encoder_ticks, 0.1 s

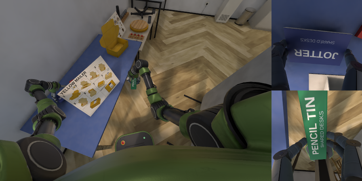R joints -7 21 84 36 -91 114, 603 -98 71, -1 -4 -100, -21 -98 4, 45, tips 0 -31 145, 12 31 146, -12 30 147. L joints 37 42 45 39 -82 95, 625 547 42, -1 1 -100, 72 -70 -2, 126, tips 0 77 144, 12 -76 145, -12 -77 145. Torso joints 617. Base. Camera 100 -11 825, 48 -10 -87, -20 -98 0
1970,2289,3009,2452,1009,3348,45,0,-31,145,12,31,146,-12,30,147,2469,2524,2562,2491,1114,3128,126,0,77,144,12,-76,145,-12,-77,145,617,0,0,2048

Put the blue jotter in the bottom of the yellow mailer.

1970,2289,3011,2452,1008,3349,30,0,-15,142,12,17,143,-12,17,144,2469,2524,2565,2491,1112,3130,122,0,59,150,12,-62,150,-12,-63,150,618,0,0,2048
